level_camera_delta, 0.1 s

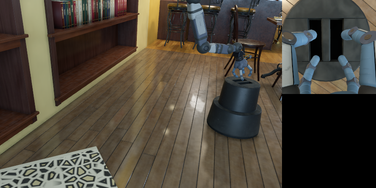R 817 568 1722, 44 88 16, -35 33 -88, 70, tips 0 -43 146, 43 0 146, 0 42 146, -43 0 146. Base. Camera 1023, 2 41 91, 100 -5 0

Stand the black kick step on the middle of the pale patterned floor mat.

R501515506500499500490t500505500i496500500m500495500r504500500
